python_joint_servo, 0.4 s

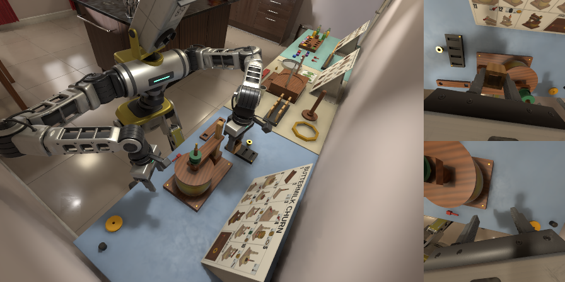R joints 105 66 -99 121 -83 78 18, 398 -228 950, 15 17 -97, 59 -80 -5, 69. L joints 112 14 -99 72 -70 93 61, 498 45 1030, 1 0 -100, 8 -100 0, 37. Torso joints 358. Base. Camera 749 -394 1581, -42 52 -74, 68 72 12
right.servo_j([1.838, 1.156, -1.729, 2.114, -1.457, 1.363, 0.321])
right.gripper.move(0.069)
left.servo_j([1.947, 0.244, -1.728, 1.257, -1.213, 1.623, 1.073])
left.gripper.move(0.037)
torso.move(0.358)
base.move(0.000, 0.000, 0.000)

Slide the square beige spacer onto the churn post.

right.servo_j([1.806, 1.236, -1.883, 1.953, -1.501, 1.474, 0.152])
right.gripper.move(0.075)
left.servo_j([2.115, 0.382, -1.670, 1.523, -1.074, 1.705, 1.332])
left.gripper.move(0.027)
torso.move(0.357)
